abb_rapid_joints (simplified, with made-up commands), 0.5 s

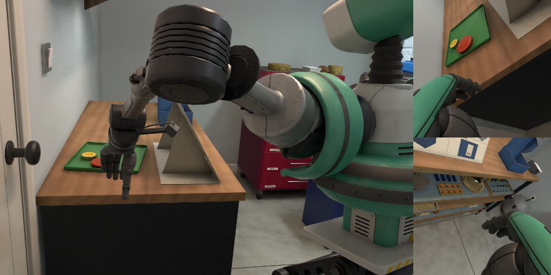R joints 70 94 -56 135 79 -60 24, 420 -281 995, 2 -6 -100, 94 35 0, 96, tips 15 -12 123, 21 105 125, 4 106 126, -13 107 122, -28 103 103. L joints 44 122 -58 126 98 -26 1, 376 445 932, 0 7 -100, -98 18 1, 96, tips 15 12 123, 21 -106 124, 4 -106 125, -13 -107 122, -28 -101 104. Torso joints 237. Base. Camera -406 674 1303, 83 -48 -28, -48 -87 8
T_ROB_R: MoveAbsJ [70.3,94.5,-56.0,134.9,78.7,-60.1,24.0], v10, fine, tool0;
T_ROB_R: g_MoveTo 96.0;
T_ROB_R: Set_thumb [14.7,-12.0,122.7];
T_ROB_R: Set_index [21.4,104.8,124.5];
T_ROB_R: Set_middle [3.5,106.4,125.7];
T_ROB_R: Set_ring [-12.5,106.7,121.5];
T_ROB_R: Set_little [-27.9,102.8,103.1];
T_ROB_L: MoveAbsJ [44.3,122.4,-57.7,126.3,98.0,-26.1,0.8], v10, fine, tool0;
T_ROB_L: g_MoveTo 96.0;
T_ROB_L: Set_thumb [15.2,12.1,123.0];
T_ROB_L: Set_index [20.7,-105.9,124.1];
T_ROB_L: Set_middle [3.6,-106.3,125.0];
T_ROB_L: Set_ring [-12.6,-107.0,121.9];
T_ROB_L: Set_little [-27.7,-101.3,103.9];
Set_torso [237.3];
Set_base [0.0,0.0,0.0];

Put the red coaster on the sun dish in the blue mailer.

T_ROB_R: MoveAbsJ [70.2,94.5,-56.1,134.7,78.8,-60.0,23.8], v150, fine, tool0;
T_ROB_R: g_MoveTo 95.5;
T_ROB_R: Set_thumb [14.7,-12.3,123.6];
T_ROB_R: Set_index [21.5,106.1,124.4];
T_ROB_R: Set_ring [-12.6,106.5,121.6];
T_ROB_R: Set_little [-28.4,105.2,101.0];
T_ROB_L: MoveAbsJ [44.2,122.5,-57.6,126.4,97.7,-26.2,1.2], v200, fine, tool0;
T_ROB_L: Set_thumb [15.3,12.1,122.6];
T_ROB_L: Set_index [20.6,-106.1,123.6];
T_ROB_L: Set_middle [3.6,-106.5,125.0];
T_ROB_L: Set_ring [-12.6,-106.5,121.0];
T_ROB_L: Set_little [-28.5,-104.6,101.6];
Set_base [-1.0,87.8,-11.4];
